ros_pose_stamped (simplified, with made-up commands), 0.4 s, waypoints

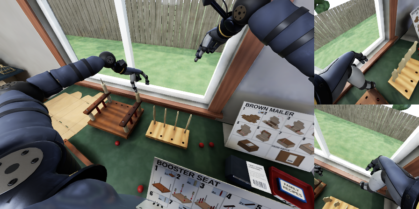R 646 73 491, -1 38 -92, 99 11 3, 25, tips 15 19 124, 15 74 125, 6 43 74, -10 40 66, -22 39 60. L 563 336 300, -4 -32 -95, -94 33 -7, 73, tips 15 -3 124, 23 -92 125, 6 -91 125, -10 -40 66, -21 -39 60. Base. Head 24 46. Camera 124 34 680, 64 29 -71, 41 -91 0
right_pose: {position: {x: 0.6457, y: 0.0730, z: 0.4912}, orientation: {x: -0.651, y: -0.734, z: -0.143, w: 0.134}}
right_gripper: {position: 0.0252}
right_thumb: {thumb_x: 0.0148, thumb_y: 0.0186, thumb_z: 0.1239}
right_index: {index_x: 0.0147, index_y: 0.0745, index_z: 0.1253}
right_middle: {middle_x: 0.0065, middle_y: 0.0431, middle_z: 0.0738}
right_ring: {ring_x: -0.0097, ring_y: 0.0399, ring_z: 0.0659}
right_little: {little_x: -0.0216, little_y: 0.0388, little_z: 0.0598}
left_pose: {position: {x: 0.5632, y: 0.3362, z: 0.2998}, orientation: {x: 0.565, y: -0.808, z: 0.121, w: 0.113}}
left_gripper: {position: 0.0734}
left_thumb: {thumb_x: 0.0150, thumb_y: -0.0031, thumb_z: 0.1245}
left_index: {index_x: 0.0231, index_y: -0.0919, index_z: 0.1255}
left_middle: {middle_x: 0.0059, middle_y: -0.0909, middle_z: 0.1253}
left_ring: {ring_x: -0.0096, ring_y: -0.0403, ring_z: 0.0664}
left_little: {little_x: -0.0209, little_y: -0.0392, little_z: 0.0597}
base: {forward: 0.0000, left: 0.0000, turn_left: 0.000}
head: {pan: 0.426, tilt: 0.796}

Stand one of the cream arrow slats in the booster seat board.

right_pose: {position: {x: 0.6458, y: 0.0727, z: 0.4914}, orientation: {x: -0.650, y: -0.735, z: -0.143, w: 0.129}}
right_gripper: {position: 0.0254}
right_thumb: {thumb_x: 0.0149, thumb_y: 0.0185, thumb_z: 0.1239}
right_index: {index_x: 0.0145, index_y: 0.0745, index_z: 0.1253}
right_middle: {middle_x: 0.0065, middle_y: 0.0439, middle_z: 0.0730}
right_ring: {ring_x: -0.0098, ring_y: 0.0403, ring_z: 0.0662}
right_little: {little_x: -0.0211, little_y: 0.0393, little_z: 0.0594}
left_pose: {position: {x: 0.5582, y: 0.2573, z: 0.2881}, orientation: {x: 0.446, y: -0.885, z: 0.100, w: 0.086}}
left_gripper: {position: 0.0392}
left_thumb: {thumb_x: 0.0150, thumb_y: -0.0211, thumb_z: 0.1244}
left_index: {index_x: 0.0239, index_y: -0.0739, index_z: 0.1254}
left_middle: {middle_x: 0.0059, middle_y: -0.0706, middle_z: 0.1253}
left_little: {little_x: -0.0207, little_y: -0.0392, little_z: 0.0599}
base: {forward: -0.0001, left: 0.0000, turn_left: -0.001}
head: {pan: 0.430, tilt: 0.796}
